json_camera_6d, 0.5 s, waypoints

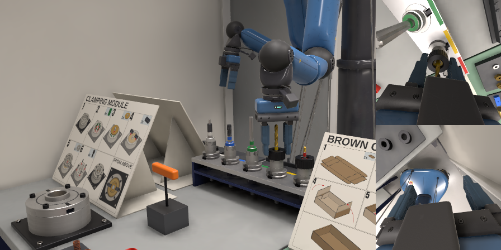R 162 -166 1680, -13 98 17, -24 -20 95, 94. L 215 58 984, 5 98 21, 100 -4 -4, 41. Base. Camera 427, -5 -98 -21
{"right": {"position": [0.162, -0.166, 1.680], "rotation": [-0.963, -0.084, -0.258, -0.238, -0.197, 0.951], "gripper": 0.094}, "left": {"position": [0.215, 0.058, 0.984], "rotation": [0.030, -0.209, 0.977, 0.998, -0.043, -0.040], "gripper": 0.041}, "base": [0.000, 0.000, 0.000]}

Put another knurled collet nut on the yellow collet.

{"right": {"position": [0.162, -0.166, 1.680], "rotation": [-0.963, -0.084, -0.258, -0.238, -0.196, 0.951], "gripper": 0.094}, "left": {"position": [0.214, 0.059, 0.984], "rotation": [0.319, -0.213, 0.924, 0.946, 0.019, -0.322], "gripper": 0.056}, "base": [0.000, 0.000, 0.000]}
